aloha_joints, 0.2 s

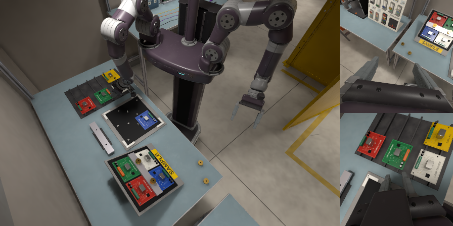R joints -2 31 65 94 64 -39 17, 311 -306 942, 14 -56 -82, -97 -24 0, 32. L joints 92 9 50 115 89 47 3, 213 445 1101, 73 7 -68, 6 -100 -4, 94. Torso joints 890. Base. Camera 787 373 1835, -49 -28 -83, -52 86 1
[1.611, 0.161, 0.879, 2.013, 1.550, 0.818, 0.061, 1.00, -0.030, 0.542, 1.143, 1.644, 1.119, -0.678, 0.300, 0.34, 0.890, 0.000, 0.000, 0.000]

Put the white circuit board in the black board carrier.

[1.611, 0.160, 0.879, 2.013, 1.550, 0.818, 0.060, 1.00, 0.061, 0.570, 1.141, 1.660, 1.276, -0.649, 0.390, 0.34, 0.890, 0.000, 0.000, 0.001]
